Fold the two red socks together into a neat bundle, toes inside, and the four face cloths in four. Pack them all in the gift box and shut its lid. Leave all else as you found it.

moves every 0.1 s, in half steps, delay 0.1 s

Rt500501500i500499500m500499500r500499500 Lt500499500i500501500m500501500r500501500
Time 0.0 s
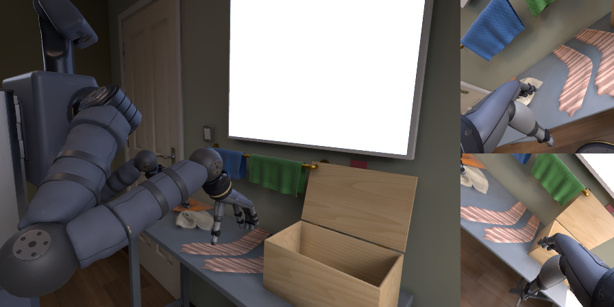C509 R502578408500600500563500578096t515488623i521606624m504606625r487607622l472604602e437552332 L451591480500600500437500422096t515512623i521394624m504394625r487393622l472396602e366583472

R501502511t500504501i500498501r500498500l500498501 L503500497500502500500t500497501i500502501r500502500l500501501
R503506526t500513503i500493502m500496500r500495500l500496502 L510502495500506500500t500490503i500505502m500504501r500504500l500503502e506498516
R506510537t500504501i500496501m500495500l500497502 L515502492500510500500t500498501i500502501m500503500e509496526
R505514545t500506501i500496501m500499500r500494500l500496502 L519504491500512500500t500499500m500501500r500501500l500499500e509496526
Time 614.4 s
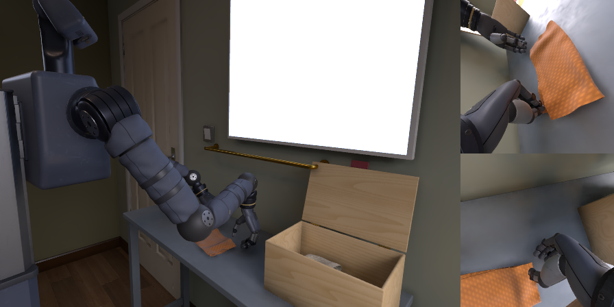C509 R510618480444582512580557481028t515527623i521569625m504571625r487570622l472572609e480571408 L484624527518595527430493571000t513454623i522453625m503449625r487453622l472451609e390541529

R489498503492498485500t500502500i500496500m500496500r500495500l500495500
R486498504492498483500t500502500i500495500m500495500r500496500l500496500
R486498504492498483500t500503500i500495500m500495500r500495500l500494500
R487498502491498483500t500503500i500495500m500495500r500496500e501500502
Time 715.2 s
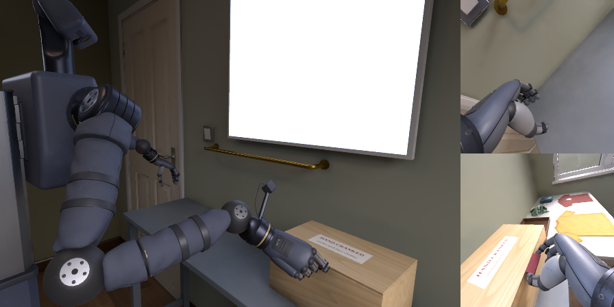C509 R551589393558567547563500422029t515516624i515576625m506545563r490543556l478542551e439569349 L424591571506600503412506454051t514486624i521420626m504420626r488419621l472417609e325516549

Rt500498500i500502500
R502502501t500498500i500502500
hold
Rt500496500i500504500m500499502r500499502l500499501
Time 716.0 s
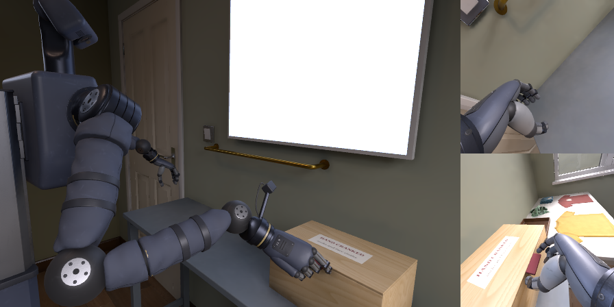C509 R551589393558567547563499423039t515509624i515584625m506543569r490541560l478539555e439569349 L424591571506600503412506454051t514486624i521420626m504420626r488419621l472417609e325516549

R486488490t500495500i500505500m500501504r500500502l500500503
R483480487t500495500i500505500r500500502e489484480
R480476484499500502500t500495500i500505500r500500502l500500502
R480474484t500495500i500505500r500500502
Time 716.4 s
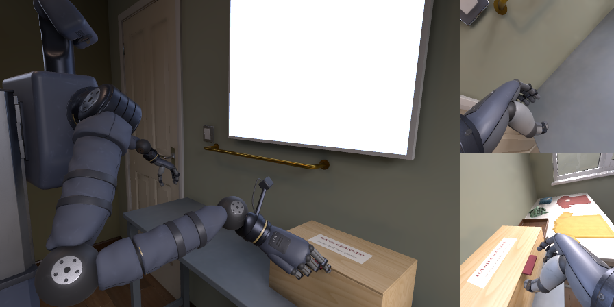C509 R548585390557568546563500422049t515503624i515591625m506544574r490541564l478539558e437566345 L424591571506600503412506454051t514486624i521420626m504420626r488419621l472417609e325516549

R481476486497500503500t500495500i500505500r500500502
R483476489497500503500t500495500i500505500
R484476491496498505500t500495500i500505500
R484476491496498505500t500495500i500505500
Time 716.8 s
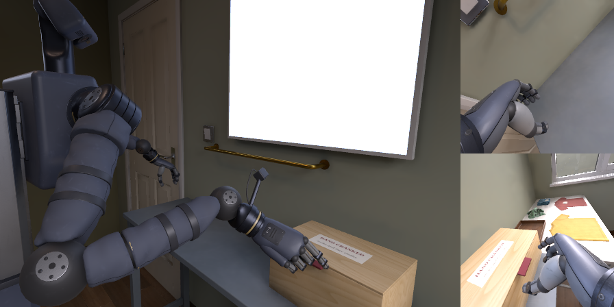C509 R544580388555570545563500423058t515497624i515597625m506544574r490541566l478539559e435564343 L424591571506600503412506454051t514486624i521420626m504420626r488419621l472417609e325516549

R483474493494496505500t500496500e504476478
R483474493494496507500t500496499i500503499e507474475
R485476494494496507500e508478479
R487476494494496507500t500497499i500503499e507480483
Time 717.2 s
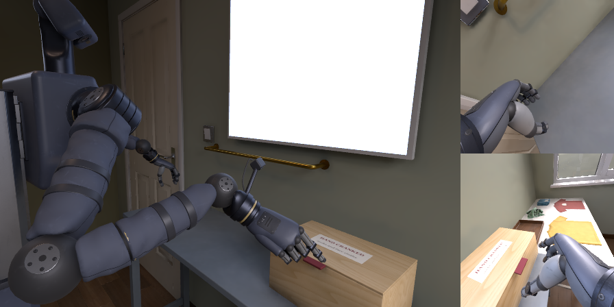C509 R540575386551574544565500424065t515492624i515601625m506544574r490541566l478539559e435559338 L424591571506600503412506454051t514486624i521420626m504420626r488419621l472417609e325516549

R488478497496496507500e506482485
R490480497496498505500t500497499i500506498e508484488
R490482497496498505500t500498500
R492486498497498503500
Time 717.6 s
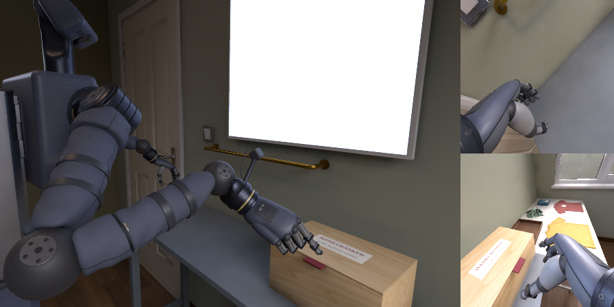C509 R537570385547578542567500426070t515488623i515603624m506544574r490541566l478539559e437555335 L424591571506600503412506454051t514486624i521420626m504420626r488419621l472417609e325516549

R496492499498498501500
hold
hold
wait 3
R502502499
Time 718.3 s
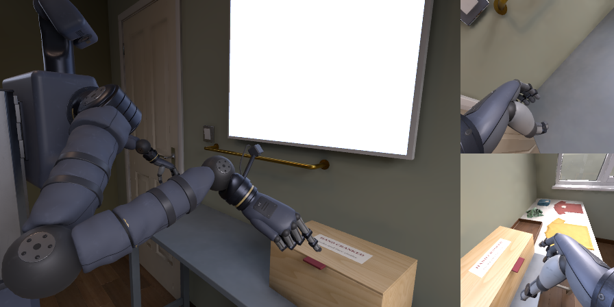C509 R537569385545579541568500427071t515488623i515604624m506544574r490541566l478539559e438553333 L424591571506600503412506454051t514486624i521420626m504420626r488419621l472417609e325516549

hold
R500500500
hold
hold
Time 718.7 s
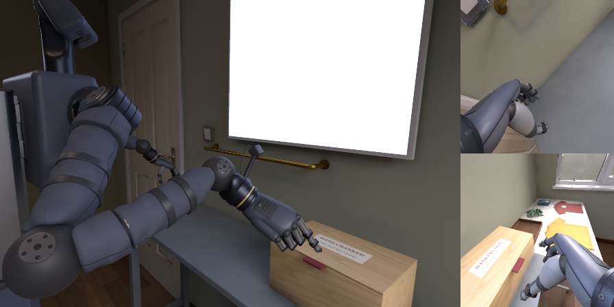C509 R537569385545579541568500427071t515488623i515604624m506544574r490541566l478539559e438553334 L424591571506600503412506454051t514486624i521420626m504420626r488419621l472417609e325516549

hold
hold
hold
hold
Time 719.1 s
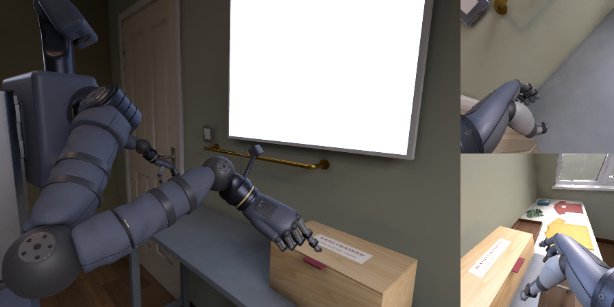C509 R537569385545579541568500427071t515488623i515604624m506544574r490541566l478539559e438553334 L424591571506600503412506454051t514486624i521420626m504420626r488419621l472417609e325516549

hold
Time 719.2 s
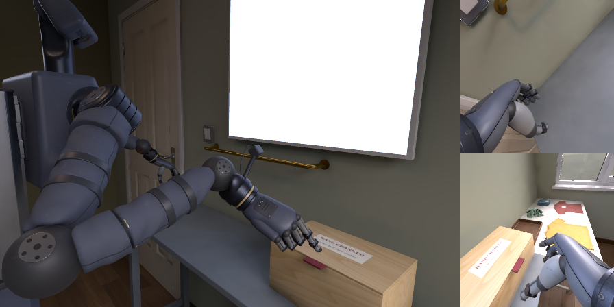C509 R537569385545579541568500427071t515488623i515604624m506544574r490541566l478539559e438553334 L424591571506600503412506454051t514486624i521420626m504420626r488419621l472417609e325516549

hold
hold
hold
hold
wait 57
done
